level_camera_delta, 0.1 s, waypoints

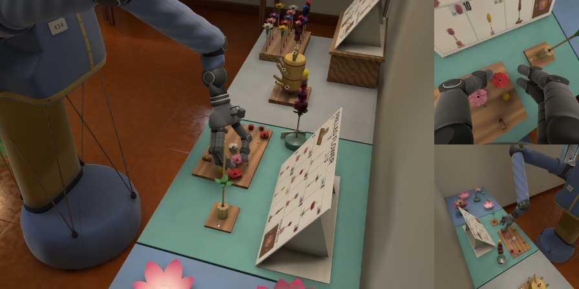R 63 892 1056, 25 84 -48, -74 -15 -65, 47, tips 0 -39 176, 15 31 178, -15 32 178. Camera 981, 0 62 79, 100 -1 0

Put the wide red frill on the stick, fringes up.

R504516510498494500489t500511498i500494499m500493499
